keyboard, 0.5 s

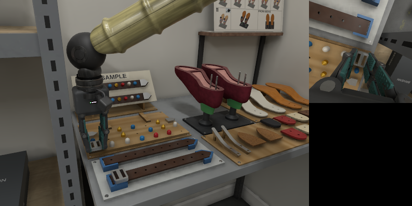R -153 298 513, 0 100 1, -91 0 -42, 29. Camera 325, 1 35 94, 100 -2 0

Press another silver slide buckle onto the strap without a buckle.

> d42 r10 s45 x29
